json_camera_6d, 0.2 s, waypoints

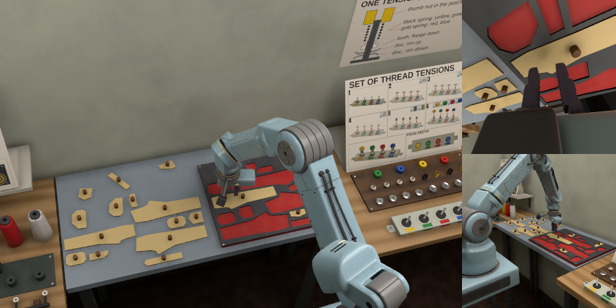R -13 111 1570, -5 63 78, 100 0 6, 21. Base. Camera 1343, 5 -63 -78
{"arm": {"position": [-0.013, 0.111, 1.570], "rotation": [-0.035, -0.780, 0.625, 0.998, 0.002, 0.058], "gripper": 0.021}, "base": [0.000, 0.000, 0.000]}

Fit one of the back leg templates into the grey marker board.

{"arm": {"position": [-0.066, 0.115, 1.561], "rotation": [-0.036, -0.780, 0.625, 0.998, 0.000, 0.058], "gripper": 0.021}, "base": [0.000, 0.000, 0.000]}
